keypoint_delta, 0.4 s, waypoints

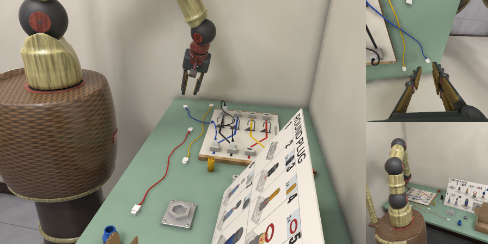R 28 423 1140, -13 87 47, -98 -20 9, 32. Camera 531, 0 45 89, 100 0 0

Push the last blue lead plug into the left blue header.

R499552534485491517487506476
